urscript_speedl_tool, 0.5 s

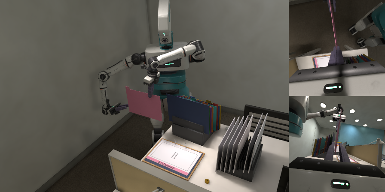R -250 988 1584, 75 -42 -51, -57 0 -82, 20. L -49 831 1446, -17 98 11, 56 0 83, 0. Base. Camera 1891, -5 50 87, 99 11 0

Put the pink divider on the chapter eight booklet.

speedl(in_tool([0.000, 0.001, 0.082, 0.00, 0.00, 0.00]), a=5) # right
rq_move(216) # right
speedl(in_tool([0.000, 0.000, 0.000, 0.00, 0.00, 0.00]), a=5) # left
rq_move(255) # left
set_base([0.000, 0.000, 0.000])
